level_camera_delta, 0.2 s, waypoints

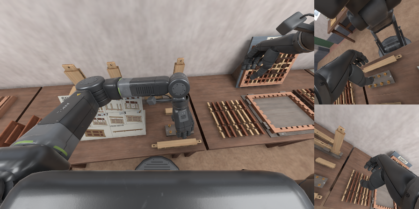R 340 245 321, 0 100 -1, 3 1 100, 40, tips 15 19 124, 21 74 126, 4 74 125, -13 75 122, -27 77 109. L 90 463 198, 3 97 23, -27 -21 94, 52, tips 15 -14 124, 21 -80 125, 4 -80 126, -12 -81 122, -27 -83 109. Base. Head 0 55. Camera 677, 0 82 57, 100 0 0

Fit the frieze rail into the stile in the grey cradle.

R526495474501499500499t500500500m500500500l500500500 L514547483485510503501t500500500i500500500m500500500r500500500l500500500 B500500500
